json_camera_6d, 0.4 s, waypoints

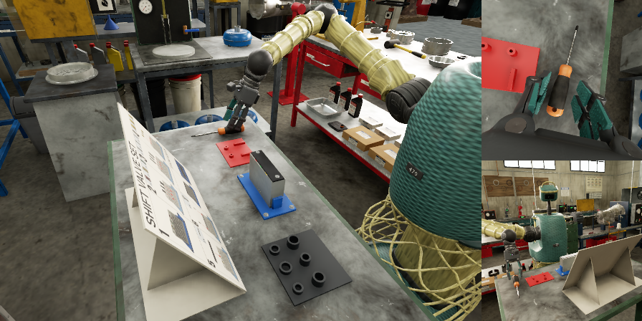R -30 -147 1059, -41 80 44, -27 -57 78, 50. Camera 554, 1 -81 -59
{"arm": {"position": [-0.030, -0.147, 1.059], "rotation": [-0.870, -0.203, -0.449, -0.268, -0.569, 0.778], "gripper": 0.050}}

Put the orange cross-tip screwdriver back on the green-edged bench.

{"arm": {"position": [-0.023, -0.214, 1.014], "rotation": [-0.871, -0.203, -0.448, -0.268, -0.568, 0.778], "gripper": 0.049}}
